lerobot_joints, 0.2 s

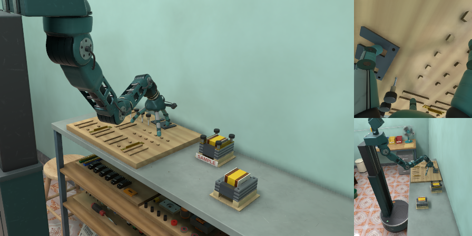R joints -29 33 76 -17 -72 -154, 566 238 42, 1 0 -100, -100 -6 -1, 148, tips 0 -80 152, 99 57 134, -98 57 135. Torso joints 704. Base. Camera -315 -943 665, 61 71 -36, 77 -64 5
{"j1.pos": -29.3, "j2.pos": 33.0, "j3.pos": 75.6, "j4.pos": -17.1, "j5.pos": -71.9, "j6.pos": -154.3, "grip.pos": 100, "thumb_x.pos": 0.0, "thumb_y.pos": -80.3, "thumb_z.pos": 152.5, "index_x.pos": 99.1, "index_y.pos": 57.2, "index_z.pos": 133.9, "middle_x.pos": -98.1, "middle_y.pos": 56.7, "middle_z.pos": 134.6, "t1.pos": 704.2, "forward.pos": 0.0, "left.pos": 0.0, "turn_left.pos": 0.0}

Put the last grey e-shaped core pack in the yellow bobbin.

{"j1.pos": -28.1, "j2.pos": 32.5, "j3.pos": 76.6, "j4.pos": -16.5, "j5.pos": -72.3, "j6.pos": -155.4, "grip.pos": 100, "thumb_x.pos": 0.0, "thumb_y.pos": -80.6, "thumb_z.pos": 152.5, "index_x.pos": 99.2, "index_y.pos": 57.8, "index_z.pos": 133.5, "middle_x.pos": -99.0, "middle_y.pos": 57.7, "middle_z.pos": 133.4, "t1.pos": 704.2, "forward.pos": 0.0, "left.pos": 0.0, "turn_left.pos": 0.0}
